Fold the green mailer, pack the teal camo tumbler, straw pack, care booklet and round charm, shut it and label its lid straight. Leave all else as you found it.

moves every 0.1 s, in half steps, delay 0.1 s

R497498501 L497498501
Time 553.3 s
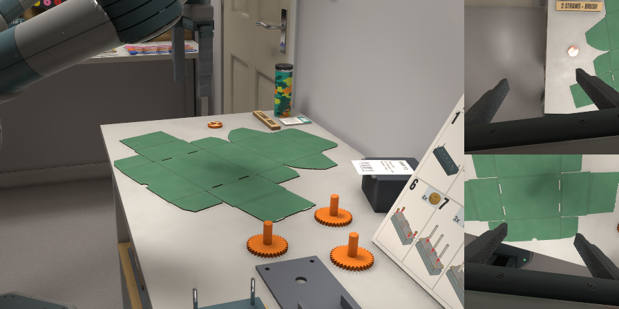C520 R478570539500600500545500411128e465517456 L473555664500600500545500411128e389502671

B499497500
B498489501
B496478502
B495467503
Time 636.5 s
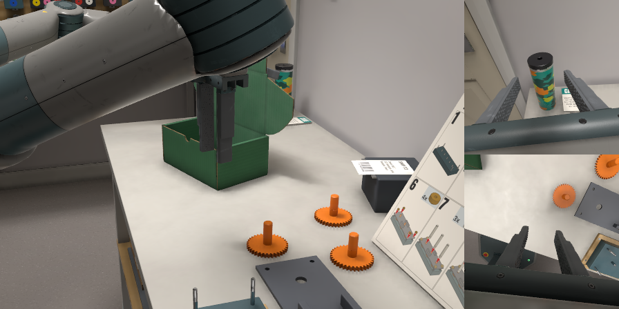C520 R492582468500600500550500413050e497512383 L533590659586535537540500408085e392548619

L570524526501500498500e602512443
L549512519e578508452
L528504511
hold
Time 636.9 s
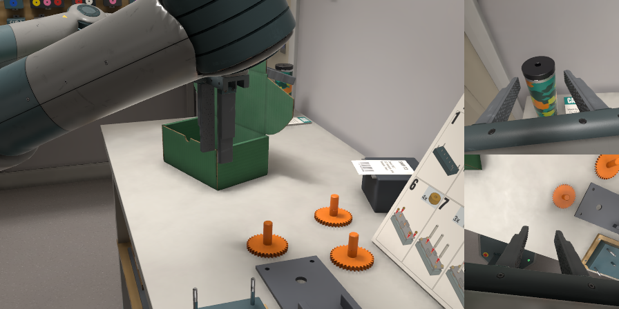C520 R492582468500600500550500413050e496512383 L543593663586534537539500408085e405549612

hold
L497498498500500500460
L497498498500500500460
L497498498500500500466
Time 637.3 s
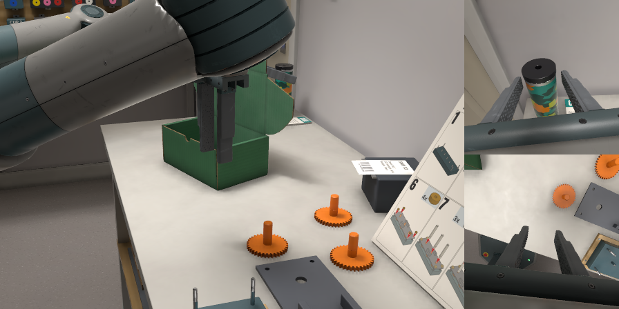C520 R492582468500600500550500413050e496512383 L543593664586534537539500408052e406549612

hold
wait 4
L497478498
L497440498
L497422498
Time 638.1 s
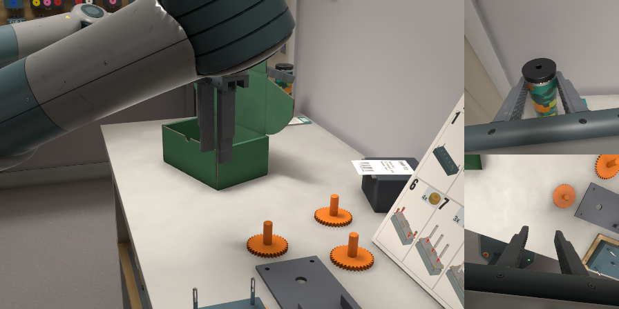C520 R492582468500600500550500413050e496512383 L543593664586535537539500408052e406548612

L495436497
hold
L497490498
hold
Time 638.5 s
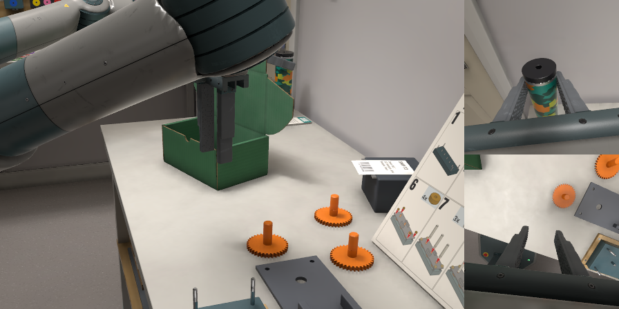C520 R492582468500600500550500413050e496512383 L543583664586535537539500408052e407539610

hold
L463502484e457512531
L430502474e412520558
L396502464e376528577
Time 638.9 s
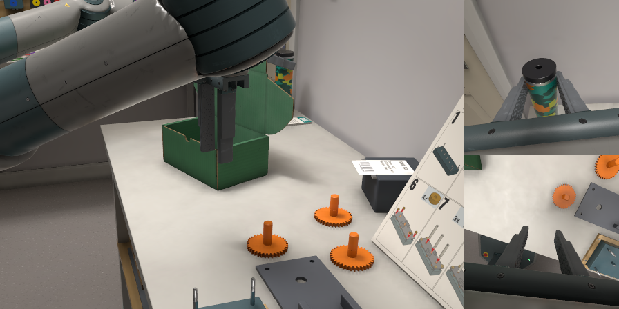C520 R492582468500600500550500413050e496512383 L543583663586535537539500408052e406539610

L378496460
L365498453
L360498450
L359500449e359516542
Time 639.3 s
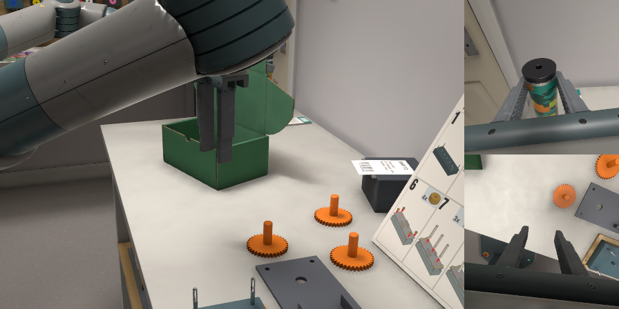C520 R492582468500600500550500413050e496512383 L525584658586534538540500408052e383543623

L359500449e365514531
L358502447e365508522
L361504441501502503500
L365504434501504505500
